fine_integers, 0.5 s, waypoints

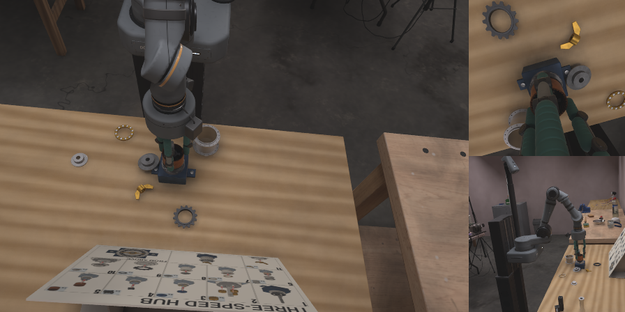R 449 85 91, -1 0 -100, 45 -89 0, 51. Base. Camera 868 162 795, -52 9 -85, -3 99 12
44939,8451,9117,-30564,-7255,86,5071,0,0,0

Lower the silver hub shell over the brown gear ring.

44937,8444,10312,-30570,-7255,83,6171,0,-5,0
